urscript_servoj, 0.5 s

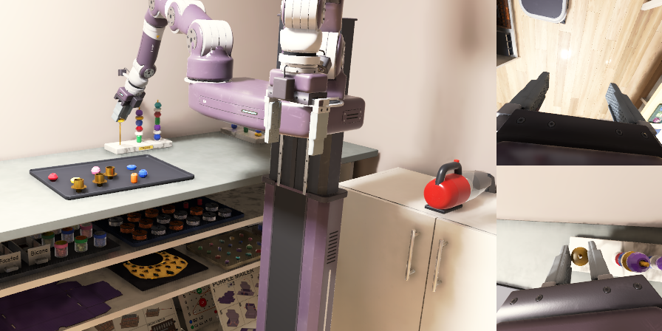R joints 103 70 -5 84 83 14 75, -17 -771 129, 13 -52 -85, -97 -23 0, 30. L joints 34 10 16 117 0 37 -34, 324 363 309, 0 0 -100, 0 100 0, 94. Torso joints 869. Base. Camera 1077 1025 534, -67 -69 -26, -72 69 5
servoj([1.7926, 1.2199, -0.0854, 1.4632, 1.4482, 0.2402, 1.3015]) # right
rq_move(174) # right
servoj([0.5894, 0.1684, 0.2796, 2.0453, 0.0013, 0.6500, -0.5906]) # left
rq_move(0) # left
set_torso([0.869])
set_base([0.000, 0.000, 0.0000])

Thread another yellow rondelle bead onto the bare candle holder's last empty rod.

servoj([1.7909, 1.3069, -0.0321, 1.3537, 1.5895, 0.2377, 1.1583]) # right
rq_move(197) # right
set_base([0.000, 0.000, -0.0001])
